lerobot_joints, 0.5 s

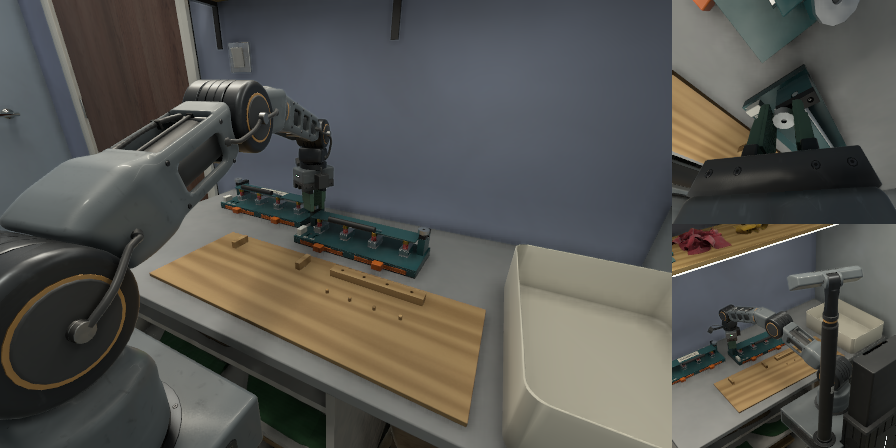R joints -11 62 45 0 73 -53, 674 121 86, 0 0 -100, 90 -43 0, 23. Torso joints 439. Base. Camera 11 -287 377, 81 42 -41, 46 -89 1
{"j1.pos": -11.1, "j2.pos": 62.1, "j3.pos": 44.9, "j4.pos": 0.2, "j5.pos": 73.1, "j6.pos": -53.5, "grip.pos": 25, "t1.pos": 438.5, "forward.pos": 0.0, "left.pos": 0.0, "turn_left.pos": 0.0}

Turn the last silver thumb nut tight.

{"j1.pos": -11.1, "j2.pos": 62.0, "j3.pos": 44.9, "j4.pos": 0.2, "j5.pos": 73.0, "j6.pos": -44.7, "grip.pos": 14, "t1.pos": 438.5, "forward.pos": 0.0, "left.pos": 0.0, "turn_left.pos": 0.0}
